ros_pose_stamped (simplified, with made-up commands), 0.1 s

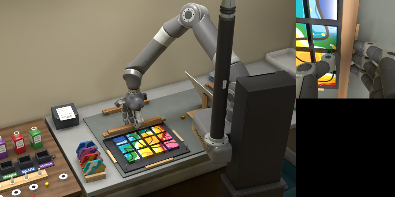R 478 343 73, 0 0 -100, 98 22 0, 20, tips 0 -22 175, 30 23 178, 0 22 178, -30 21 178. Base. Camera -1338 771 1363, 82 -22 -52, -27 -96 -1
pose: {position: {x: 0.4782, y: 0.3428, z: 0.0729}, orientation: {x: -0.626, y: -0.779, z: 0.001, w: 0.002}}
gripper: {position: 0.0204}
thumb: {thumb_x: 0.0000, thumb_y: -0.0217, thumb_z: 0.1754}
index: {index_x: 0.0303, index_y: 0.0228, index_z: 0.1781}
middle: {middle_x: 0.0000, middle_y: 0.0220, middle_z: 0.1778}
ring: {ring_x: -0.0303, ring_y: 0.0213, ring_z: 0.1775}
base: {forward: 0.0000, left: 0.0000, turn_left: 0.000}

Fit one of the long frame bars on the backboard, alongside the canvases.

pose: {position: {x: 0.4781, y: 0.3439, z: 0.0727}, orientation: {x: -0.632, y: -0.775, z: 0.001, w: 0.002}}
gripper: {position: 0.0055}
thumb: {thumb_x: 0.0000, thumb_y: -0.0047, thumb_z: 0.1689}
index: {index_x: 0.0303, index_y: 0.0118, index_z: 0.1747}
middle: {middle_x: 0.0000, middle_y: 0.0118, middle_z: 0.1747}
ring: {ring_x: -0.0303, ring_y: 0.0118, ring_z: 0.1745}
base: {forward: -0.0001, left: 0.0000, turn_left: 0.001}
